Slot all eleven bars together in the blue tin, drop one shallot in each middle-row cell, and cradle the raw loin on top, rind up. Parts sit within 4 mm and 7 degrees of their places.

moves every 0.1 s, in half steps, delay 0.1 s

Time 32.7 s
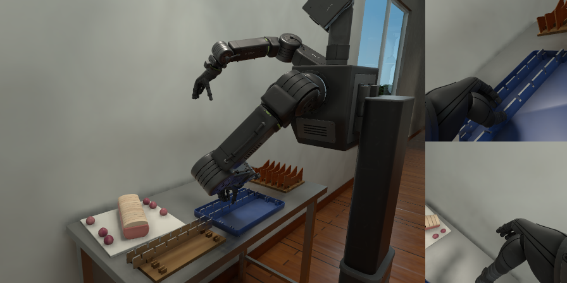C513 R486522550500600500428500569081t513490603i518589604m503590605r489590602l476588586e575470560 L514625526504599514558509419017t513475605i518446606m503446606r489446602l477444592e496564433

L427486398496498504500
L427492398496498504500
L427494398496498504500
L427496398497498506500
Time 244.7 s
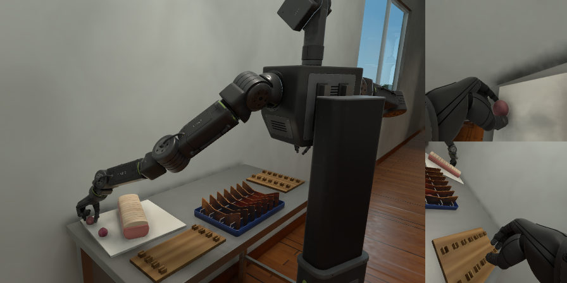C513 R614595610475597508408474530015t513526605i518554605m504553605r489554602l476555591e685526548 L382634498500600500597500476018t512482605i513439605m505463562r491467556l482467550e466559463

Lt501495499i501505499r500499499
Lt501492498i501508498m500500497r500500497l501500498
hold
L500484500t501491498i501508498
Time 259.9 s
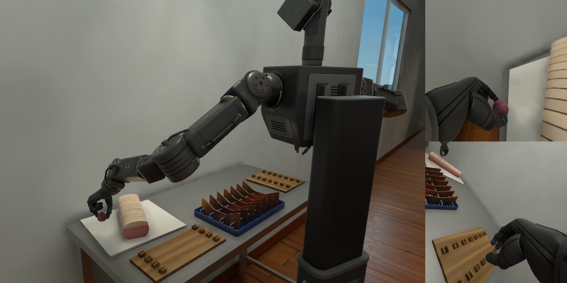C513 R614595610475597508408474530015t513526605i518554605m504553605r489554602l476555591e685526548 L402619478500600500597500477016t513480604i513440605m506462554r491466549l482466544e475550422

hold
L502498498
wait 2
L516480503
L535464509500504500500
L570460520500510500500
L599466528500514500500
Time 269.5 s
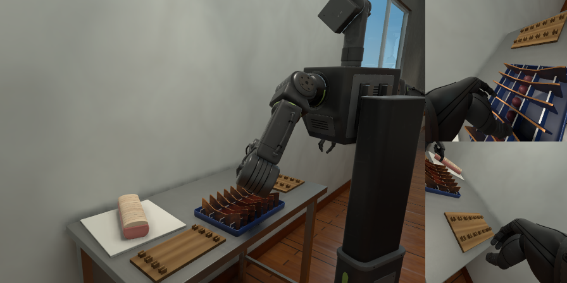C513 R649595620475597508408474530015t513526605i518554605m504553605r489554602l476555591e719526557 L534609525499600500536500407040t512497605i513425605m506463562r492466556l482467550e527564429

Lt500501500i500498500
Lt500509499i501489497m499498510r500500505l501501501
Lt499521496i503476492m498477530r499494523l501500514
Lt500530488i504473489m498445533r497460541l498484534
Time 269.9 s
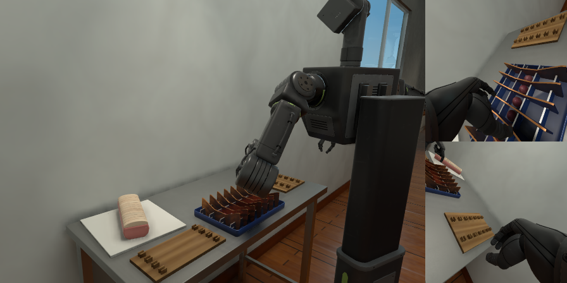C513 R649595619475597508408474530015t513526605i518554605m504553605r489554602l476555591e719526557 L534609525500600500536500407054t512505604i513414603m505461574r492466562l483468553e526564429

Lt500526485i504476487m499432518r497433531l493448533
Lt499516488m500448502r498430510l489430509
Lt500507493r501459495l494444491
Li501497498m500489495r501485494l499473485
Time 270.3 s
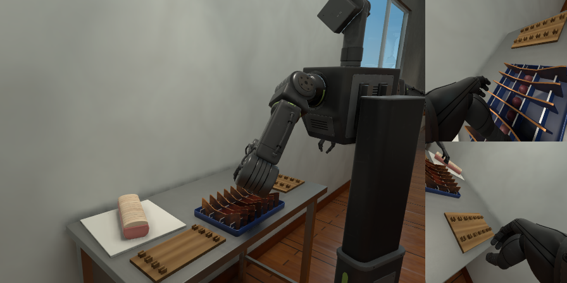C513 R649595619475597508408474530015t513526605i518554605m504553605r489554602l476555591e719526557 L534609525500600500536500407081t511530590i517391590m503395594r489396592l473404580e526564429

Lt501501499r501493496l501492492
L488500495500496500500t501495504i500505504m500503503r500503503l503504504
L467500491500490502500t501490508i500511508m500507506r500504503l502505505
L439502487502482504500t500492507i500502501m500500501r500504503l501502502
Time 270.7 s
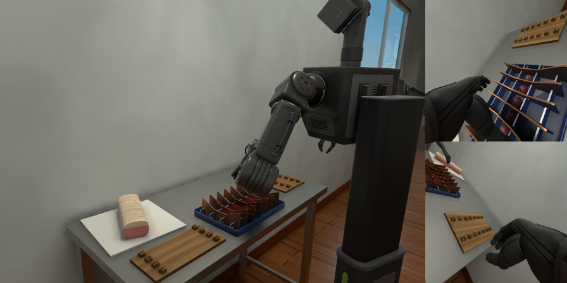C513 R649595619475597508408474530015t513526605i518554605m504553605r489554602l476555591e719526557 L532609524499600500538500408081t513527593i518394593m503394594r490395593l476401577e526563428

L414504481503470506500t500497502i500502501m500500499r500503502l501500500
L398506479503462506500t500501499i500503502m500504503r500503503l500501501
L392506477503456506500t500501499i500503503m500505504
L390504477503454508500t500499501i500503503
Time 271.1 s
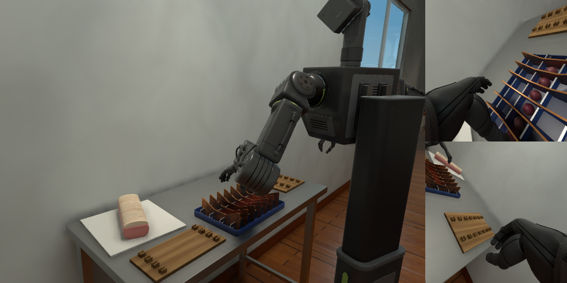C513 R649595619475597508408474530015t513526605i518554605m504553605r489554602l476555591e719526557 L516610521497600501556503417081t513524595i518398596m504397597r490399596l476402578e527561426

L390504477503454508500t500497502i500503502m500503502
L390504477503454508500t500499501i500501500m500501500e507512507
L390506477503454508500t500496502i500503502m500503501e503514514
L388504478503454508500t500499501i500499500m499500500
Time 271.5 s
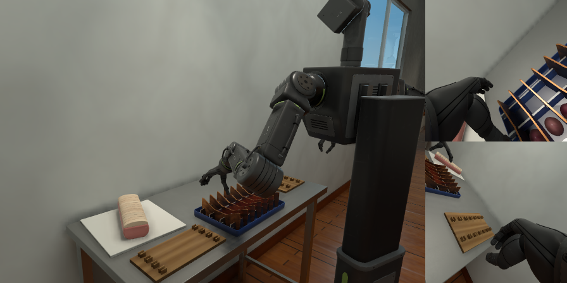C513 R649595619475597508408474530015t513526605i518554605m504553605r489554602l476555591e719526557 L497611518493600501575506435081t513522597i518400597m504399598r490399596l476403579e528563427

L388506478503454508500t500497501i500502501m500501501
L388504478503454510500t500501500i500501500
L390506477503454510500t500501500i500501500
L390504477503454508500t500501500i500499500e490524543
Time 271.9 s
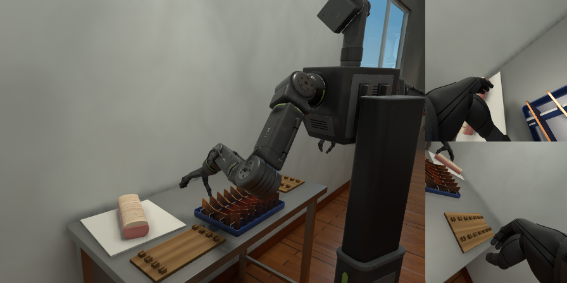C513 R649595619475597508408474530015t513526605i518554605m504553605r489554602l476555591e719526557 L478612514488599500590511457081t513521598i517402598m503400599r490399596l476403579e528567432

L390504479503454508500e484522548
L390504479503454508500e478520552
L390506479503454510500e477520558
L390504479503454510500e473516563
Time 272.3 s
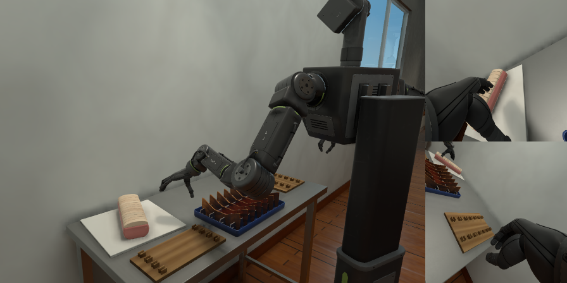C513 R649595619475597508408474530015t513526605i518554605m504553605r489554602l476555591e719526557 L459613511485599498597515483081t513521598i517401598m503400599r490399596l476403579e524570440

L390504477503454508500
L390504479503454508500
L390506479503454508500
L392508479503454508500
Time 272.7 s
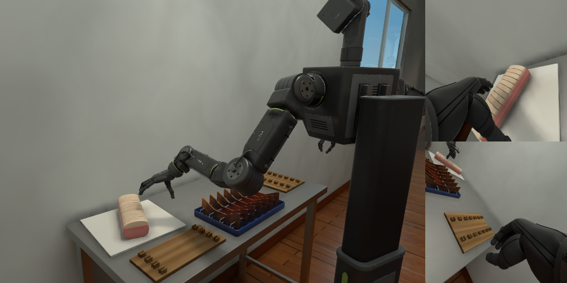C513 R649595619475597508408474530015t513526605i518554605m504553605r489554602l476555591e719526557 L440614507482598495598519510081t513521598i517401598m503400599r490399596l476403579e519572452

L392508479503454508500
L404510482503460508500
L425510486503470508500
L451510490501482506500
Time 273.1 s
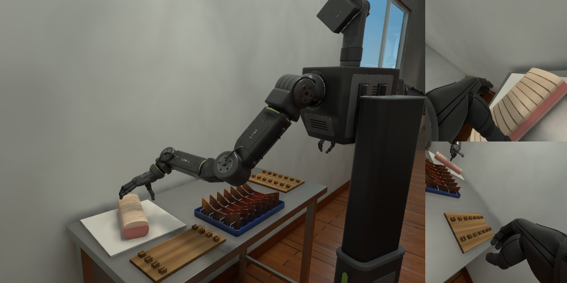C513 R648595620475597508408474530015t513526605i518554605m504553605r489554602l476555591e720526557 L423616504480598492592522533081t513521598i517401598m503400599r490399596l476403579e512570466

hold
L492502497500496502500
hold
hold
